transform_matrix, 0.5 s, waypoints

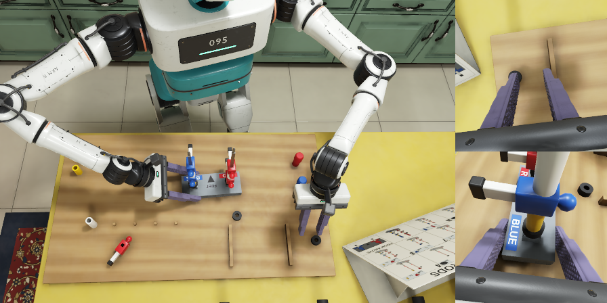R 380 -142 32, 17 74 -65, 98 -22 0, 70. L 626 116 109, 35 -10 -93, -28 -96 0, 38. Base. Camera 766 -221 1103, -39 18 -90, 32 95 5
right matrix: 0.144 0.975 0.168 0.380 0.636 -0.221 0.740 -0.142 0.758 0.000 -0.652 0.032; gripper: 0.070
left matrix: 0.892 -0.284 0.353 0.626 -0.264 -0.959 -0.105 0.116 0.368 0.000 -0.930 0.109; gripper: 0.038
base: 0.000 0.000 0.000

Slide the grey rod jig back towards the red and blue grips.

right matrix: 0.171 0.963 0.208 0.382 0.624 -0.269 0.734 -0.083 0.763 0.004 -0.647 0.032; gripper: 0.060
left matrix: 0.892 -0.284 0.353 0.626 -0.263 -0.959 -0.106 0.116 0.368 0.001 -0.930 0.108
